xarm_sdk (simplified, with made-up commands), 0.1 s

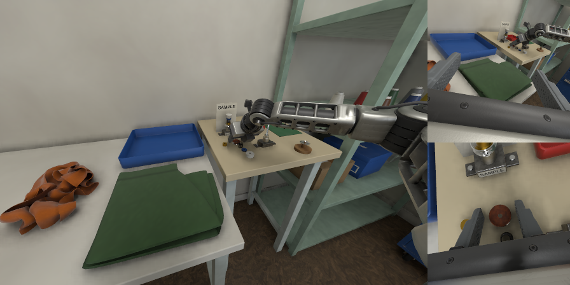R 584 -314 20, 67 -5 -74, -7 -100 0, 48. L 290 257 183, 64 -76 -7, -76 -65 2, 110. Base. Camera 125 -33 299, 81 -32 -49, -36 -93 0
right.set_servo_cartesian([584.0, -314.2, 20.4, -180.0, -42.2, -4.1])
right.set_gripper_position(372)
left.set_servo_cartesian([290.4, 257.1, 183.0, 162.3, -85.8, -32.1])
left.set_gripper_position(850)
base.move(0.0, 0.0, 0.0)

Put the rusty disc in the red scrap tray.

right.set_servo_cartesian([584.3, -313.8, 20.6, -180.0, -42.2, -4.2])
right.set_gripper_position(63)
base.move(-0.1, 0.0, 0.0)
